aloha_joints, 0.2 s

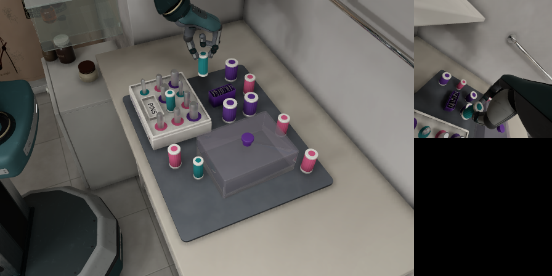R joints 0 10 96 37 0, 620 13 217, 0 0 -100, 100 -1 0, 9, tips 15 29 124, 16 63 125, 7 43 65. Torso joints 475. Base. Camera 498 -725 773, 12 64 -76, 99 -17 1
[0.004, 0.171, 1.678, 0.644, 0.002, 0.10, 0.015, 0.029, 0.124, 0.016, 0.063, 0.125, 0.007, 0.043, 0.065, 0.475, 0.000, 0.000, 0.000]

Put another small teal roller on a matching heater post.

[-0.054, 0.068, 1.773, 0.661, 0.002, 0.00, 0.015, 0.039, 0.121, 0.017, 0.053, 0.122, 0.007, 0.044, 0.063, 0.475, 0.000, 0.000, 0.000]
